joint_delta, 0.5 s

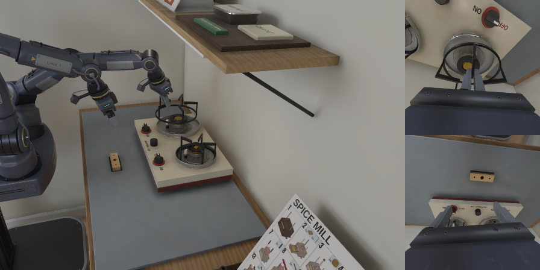R joints -85 14 -81 111 -4 52 -5, 419 -194 231, 27 6 -96, -17 99 1, 98. L joints -43 72 -56 34 21 77 36, 669 -27 209, 33 12 -94, -34 94 1, 5. Torso joints 474. Base. Camera 335 -1343 827, 31 81 -50, 94 -34 4

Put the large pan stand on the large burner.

R433474444511464515522500 L511529514496503466492495 B500500500
